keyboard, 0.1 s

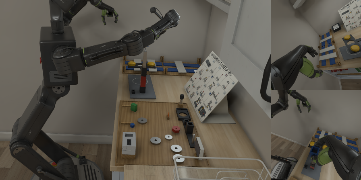R 87 442 1471, -51 86 -4, -6 1 100, 25, tips 15 27 124, 23 67 126, 7 67 125, -10 43 56, -22 42 51. L -146 420 1789, 16 99 7, -92 17 -35, 60, tips 15 -10 124, 24 -84 126, 6 -85 126, -10 -40 66, -21 -39 59. Base. Camera 1667, 3 46 89, 100 -5 0

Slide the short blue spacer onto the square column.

R> d1 f3 x15 L> x1
